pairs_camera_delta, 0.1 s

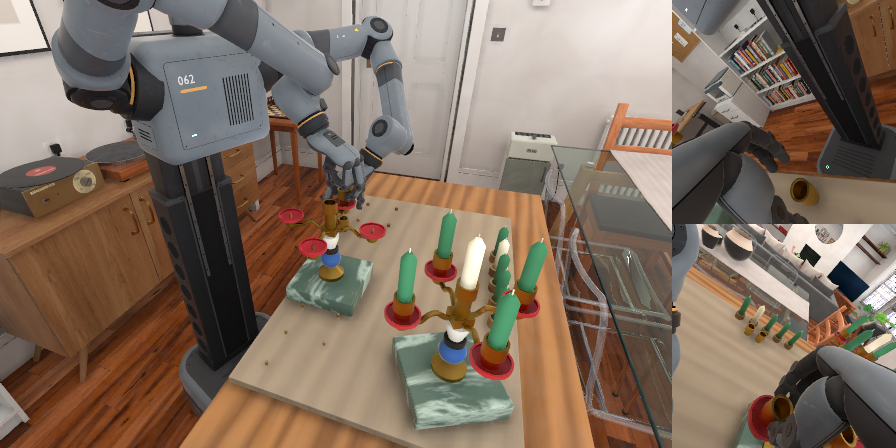R 16 -72 780, 0 84 54, 86 28 -44, 23, tips 16 27 123, 25 67 124, 6 64 124, -13 40 66. L 26 -46 974, 2 85 52, 95 -18 25, 61, tips 17 -8 124, 27 -86 124, 6 -86 124, -13 -40 66. Base. Camera 567, -1 -85 -53

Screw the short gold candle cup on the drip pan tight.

R: position x=+2 y=+0 z=-1 rotation rx=-0.4 ry=+21.6 rz=+13.2 grip=-16 thumb thumb_x=+3 thumb_y=+13 thumb_z=-4 index index_x=-1 index_y=-7 index_z=-2 middle middle_x=+0 middle_y=-4 middle_z=-2 ring ring_x=+0 ring_y=+0 ring_z=-3 | L: position x=+0 y=+0 z=+0 rotation rx=+0.0 ry=+0.0 rz=+0.0 grip=+1 thumb thumb_x=+0 thumb_y=+1 thumb_z=+0 index index_x=+0 index_y=-1 index_z=+0 middle middle_x=+0 middle_y=+0 middle_z=+0 ring ring_x=+0 ring_y=+0 ring_z=+0 | base forward=+0 left=+0 turn_left=+0.0
